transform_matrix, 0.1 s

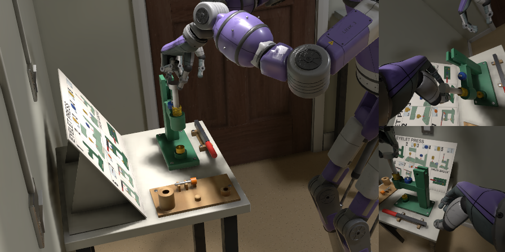R 472 -212 163, 0 47 -88, 100 0 0, 30, tips 15 25 125, 21 69 125, 4 70 125, -12 70 122. L 571 1 248, 29 18 -94, -50 87 2, 14, tips 16 -26 124, 15 -65 126, 7 -45 63, -10 -43 56. Base. Camera 832 1398 904, -18 -86 -49, -97 24 -7
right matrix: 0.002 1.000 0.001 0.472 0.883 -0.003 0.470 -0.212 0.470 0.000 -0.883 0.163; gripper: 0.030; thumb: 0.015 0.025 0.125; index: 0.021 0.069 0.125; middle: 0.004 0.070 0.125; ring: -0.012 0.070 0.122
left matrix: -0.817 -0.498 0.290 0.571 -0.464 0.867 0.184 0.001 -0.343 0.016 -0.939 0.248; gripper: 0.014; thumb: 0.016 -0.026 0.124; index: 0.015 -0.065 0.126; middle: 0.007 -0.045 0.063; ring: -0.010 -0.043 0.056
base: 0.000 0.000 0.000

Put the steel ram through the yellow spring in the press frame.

right matrix: 0.002 1.000 0.002 0.472 0.883 -0.002 0.470 -0.212 0.470 0.000 -0.883 0.163; thumb: 0.015 0.024 0.125
left matrix: -0.817 -0.498 0.291 0.571 -0.464 0.867 0.183 0.001 -0.344 0.015 -0.939 0.220; gripper: 0.000; thumb: 0.017 -0.043 0.119; index: 0.018 -0.047 0.120
